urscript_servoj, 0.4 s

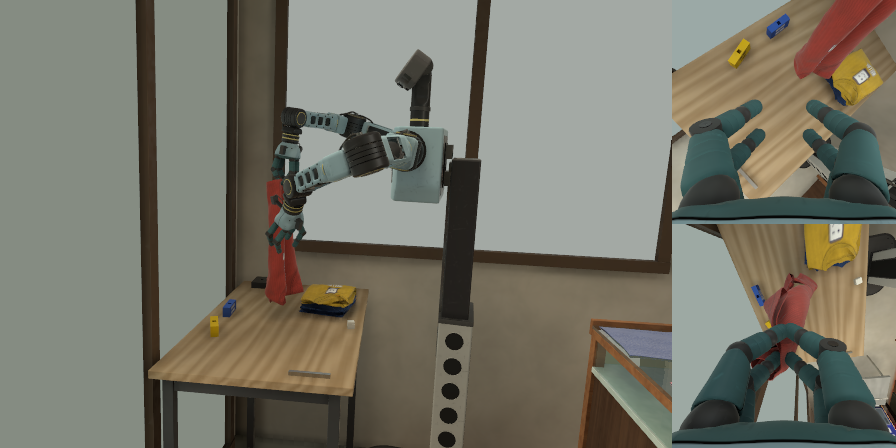R joints 107 14 -95 81 100 -88 -106, 511 -1 1302, 14 2 -99, -98 14 -13, 0, tips 18 -2 131, 19 7 133, -19 8 132, -19 -9 133. L joints 100 85 -122 127 -97 41 -78, 421 236 1132, 33 -41 -85, -52 -83 21, 45, tips 19 31 131, 19 -30 131, -19 -30 131, -19 30 131. Torso joints 938. Base. Camera -109 1709 1450, 24 -96 -16, -97 -25 4
servoj([1.8682, 0.2449, -1.6574, 1.4133, 1.7382, -1.5280, -1.8417]) # right
rq_move(255) # right
set_thumb([0.018, -0.002, 0.131]) # right
set_index([0.019, 0.007, 0.133]) # right
set_middle([-0.019, 0.008, 0.132]) # right
set_ring([-0.019, -0.009, 0.133]) # right
servoj([1.7409, 1.4821, -2.1213, 2.2248, -1.6963, 0.7112, -1.3586]) # left
rq_move(153) # left
set_thumb([0.019, 0.031, 0.131]) # left
set_index([0.019, -0.030, 0.131]) # left
set_middle([-0.019, -0.030, 0.131]) # left
set_ring([-0.019, 0.030, 0.131]) # left
set_torso([0.938])
set_base([0.000, 0.000, 0.0000])

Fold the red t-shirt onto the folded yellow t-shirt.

servoj([1.8603, 0.2486, -1.6489, 1.4216, 1.7264, -1.5279, -2.2008]) # right
set_thumb([0.018, 0.024, 0.113]) # right
set_index([0.019, -0.033, 0.101]) # right
set_middle([-0.019, -0.031, 0.102]) # right
set_ring([-0.019, 0.033, 0.101]) # right
servoj([1.6854, 1.4577, -2.1296, 2.1571, -1.5347, 0.4945, -1.7162]) # left
rq_move(152) # left
set_index([0.019, -0.031, 0.131]) # left
set_ring([-0.019, 0.031, 0.131]) # left
set_torso([0.939])
